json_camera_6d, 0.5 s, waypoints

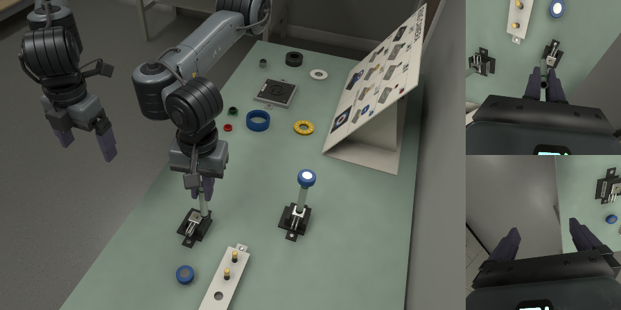R -287 -18 734, 0 70 72, 92 28 -26, 94. L -59 70 715, 0 70 71, -98 -15 15, 15. Base. Camera 1563, 0 -70 -72
{"right": {"position": [-0.287, -0.018, 0.734], "rotation": [0.381, -0.663, 0.645, 0.925, 0.275, -0.263], "gripper": 0.094}, "left": {"position": [-0.059, 0.070, 0.715], "rotation": [-0.213, 0.697, -0.685, -0.977, -0.153, 0.149], "gripper": 0.015}, "base": [0.000, 0.000, 0.000]}

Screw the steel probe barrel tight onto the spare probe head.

{"right": {"position": [-0.287, -0.017, 0.734], "rotation": [0.381, -0.662, 0.645, 0.924, 0.276, -0.263], "gripper": 0.094}, "left": {"position": [-0.060, 0.067, 0.719], "rotation": [-0.173, 0.707, -0.686, -0.985, -0.125, 0.119], "gripper": 0.008}, "base": [0.000, 0.000, 0.000]}
